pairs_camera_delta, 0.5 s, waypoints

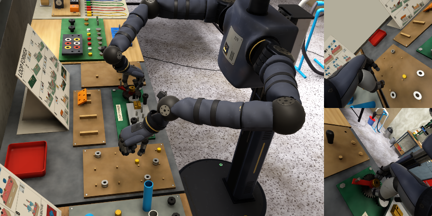R -130 -89 1492, -7 80 60, 79 -32 52, 31, tips 15 24 124, 23 70 125, 6 70 125, -10 40 66, -21 39 60. L -96 142 1092, -7 80 60, 100 4 6, 19, tips 15 -23 124, 15 -71 126, 6 -44 74, -10 -41 66, -22 -39 60. Base. Camera 890, 8 -79 -60

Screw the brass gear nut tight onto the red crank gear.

R: position x=-1 y=-1 z=+1 rotation rx=+0.4 ry=-1.9 rz=-0.8 thumb thumb_x=+0 thumb_y=-1 thumb_z=+0 middle middle_x=+0 middle_y=+0 middle_z=+0 ring ring_x=+0 ring_y=+0 ring_z=+0 little little_x=+0 little_y=+1 little_z=-1 | L: position x=+0 y=+0 z=+1 grip=-1 thumb thumb_x=+0 thumb_y=+0 thumb_z=+0 index index_x=+0 index_y=+0 index_z=+0 middle middle_x=+0 middle_y=+0 middle_z=+0 ring ring_x=+0 ring_y=+0 ring_z=+0 little little_x=+0 little_y=+0 little_z=+0 | base forward=+0 left=+0 turn_left=+0.0
